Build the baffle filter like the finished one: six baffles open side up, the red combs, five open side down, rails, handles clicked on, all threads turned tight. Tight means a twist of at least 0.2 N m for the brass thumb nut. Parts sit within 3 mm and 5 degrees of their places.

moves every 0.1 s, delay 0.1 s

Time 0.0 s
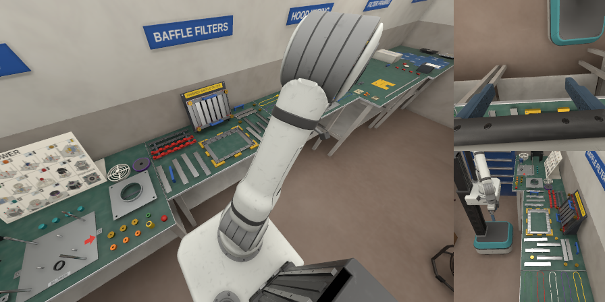C550 R579635366501600500417501444110e534520307

hold
B497500502
B489500509
B478500519
B468499530
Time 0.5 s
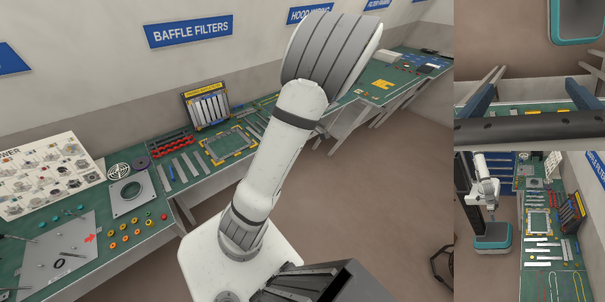C550 R579635366501600500417501444110e534521308

B460499540
R499500500 B454499548
B451498553
R500500500 B451498554
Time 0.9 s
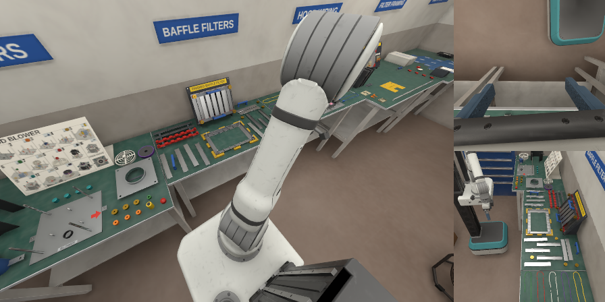C550 R579635366501600500417501444110e533521309

B455497554
B462497550
B472496539
R500500501 B482495525
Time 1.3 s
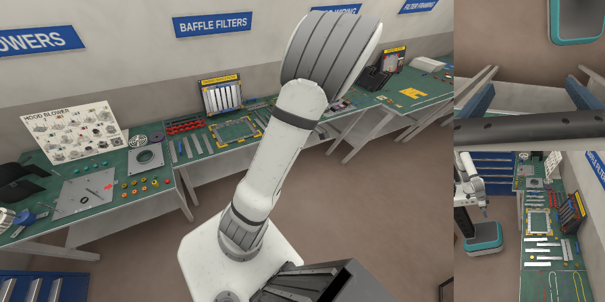C550 R579635366501600500417501444110e533520309

R500500501
R501500500
B499493502
R500500500 B497493503
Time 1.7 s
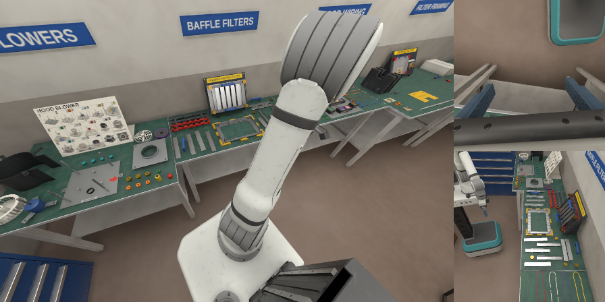C550 R579635366501600500417501444110e534520307

B496493503
B495494504
B494494505
B493493505
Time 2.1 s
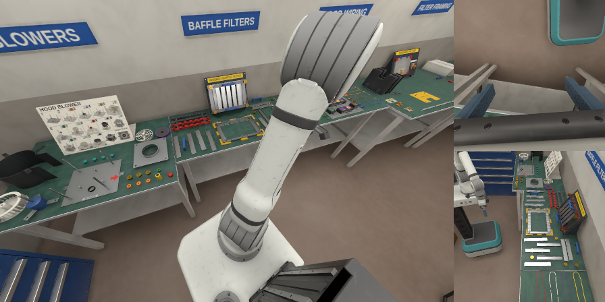C550 R579635366501600500417501444110e534521308

B492493505
B491494504
B491494504
B490494505
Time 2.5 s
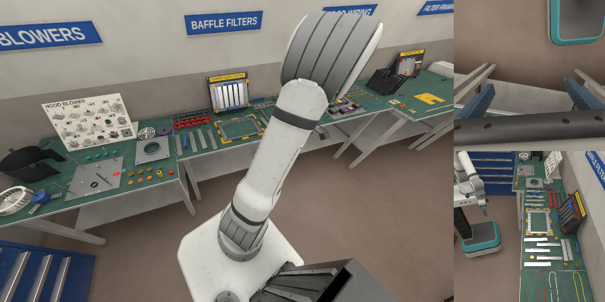C550 R579635366501600500417501444110e534521308

B489494506
B488494506
B488494506
B488494506
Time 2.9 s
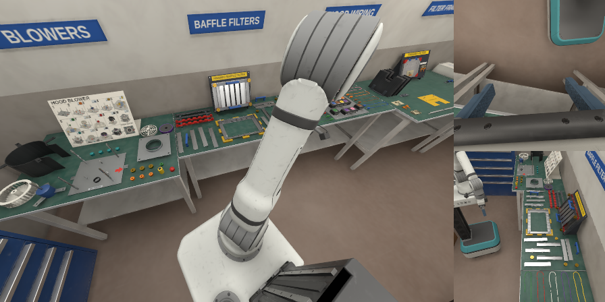C550 R579635366501600500417501444110e533521308

B488494507
B487494507
B487494508
B487494508
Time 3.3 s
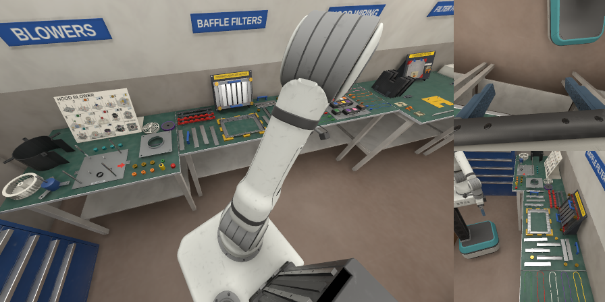C550 R579635366501600500417501444110e533521308

B488494508
B488494508
B488494509
B488494508
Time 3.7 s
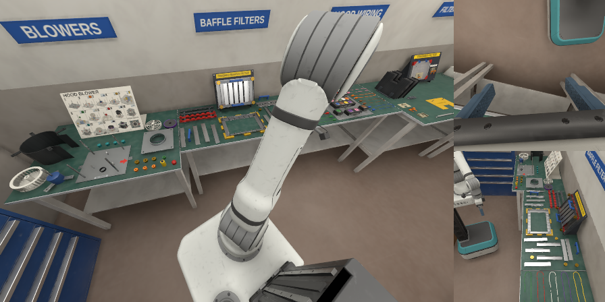C550 R579635366501600500417501444110e533521308

B489494508
B489494508
B489494508
B490494507
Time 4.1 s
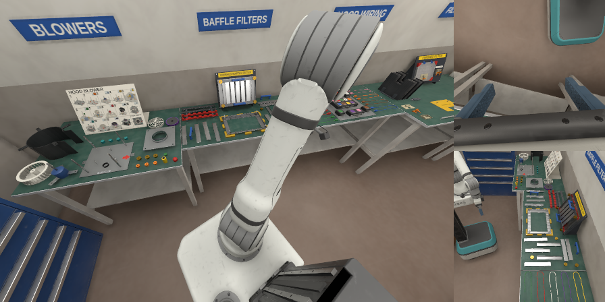C550 R579635366501600500417501444110e534521308

B491494506
B492494506
B492493506
B493493505
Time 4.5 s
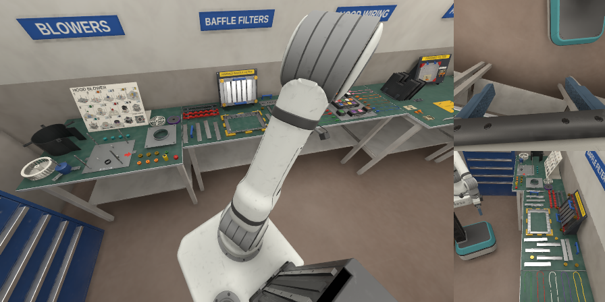C550 R579635366501600500417501444110e534521308

B494493504
B495493504
hold
hold
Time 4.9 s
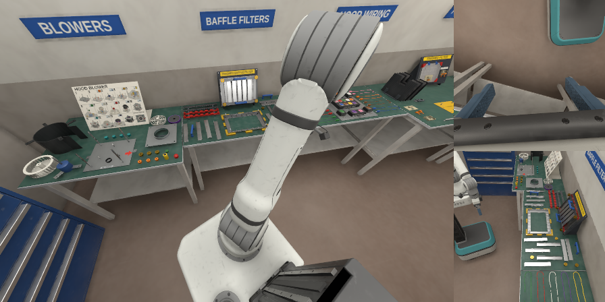C550 R579635366501600500417501444110e534521308

hold
hold
hold
B500500500
hold
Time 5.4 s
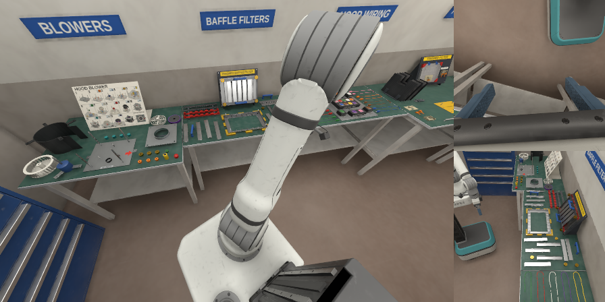C550 R579635366501600500417501444110e534520308

hold
hold
hold
hold
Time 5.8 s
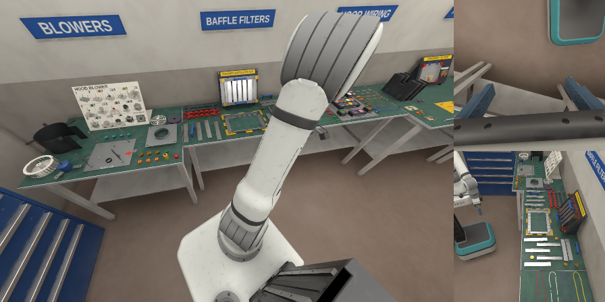C550 R579635366501600500417501444110e534520308

hold
hold
hold
hold
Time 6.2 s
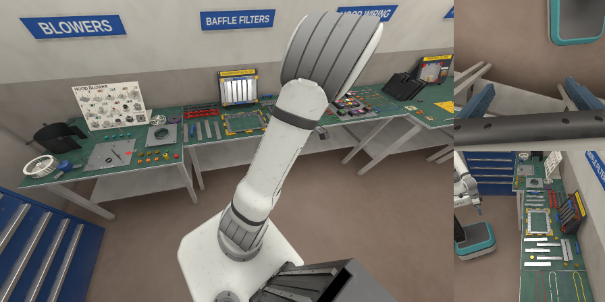C550 R579635366501600500417501444110e534520307

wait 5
B501500498
B502500493
B504500485
B506500474
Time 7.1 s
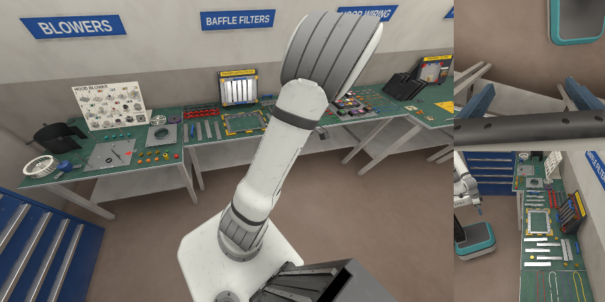C550 R579635366501600500417501444110e534521307

B509500464
R501500500 B511500454
B513500447
B515500439
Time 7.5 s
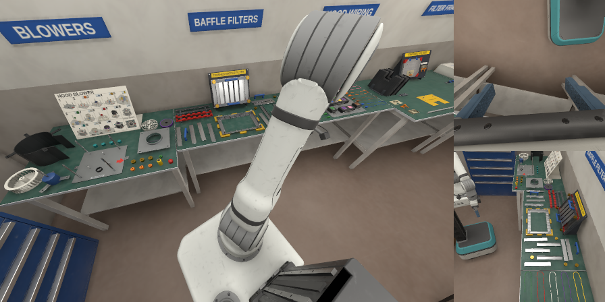C550 R579635366501600500417501444110e534521307

R500500499 B517499430
B518499421
B520499413
R501500500 B521498407
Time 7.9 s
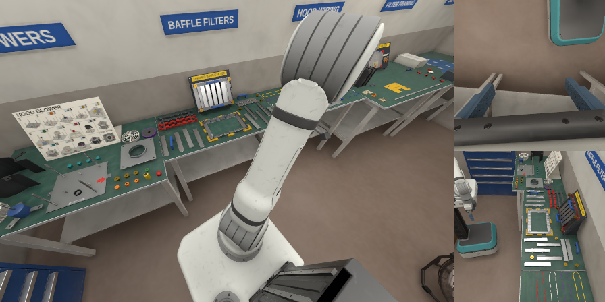C550 R579635366501600500417501444110e533521307

B523498400
B523498397
B524497389
R500500499500501500500 B526496385
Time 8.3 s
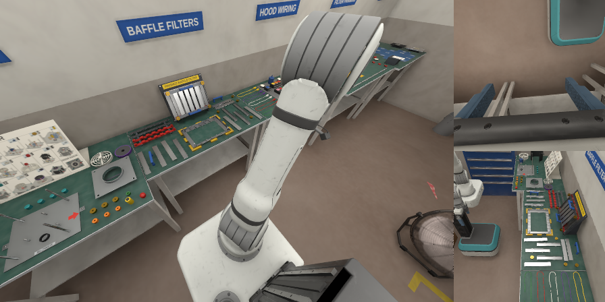C550 R580635366501600500417501444110e533521307

B525498387
B524498384
B526494385
R502502505 B526494389
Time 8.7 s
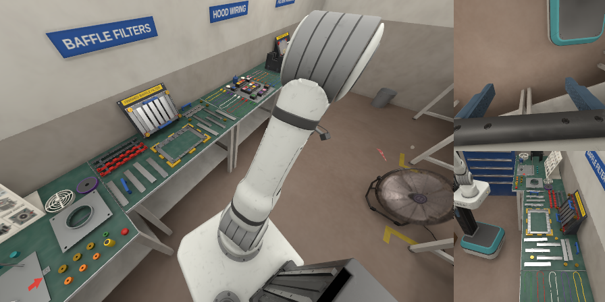C550 R580634366501600501417501445110e533520308

B522499397
B525494398
B526491408
B522498422
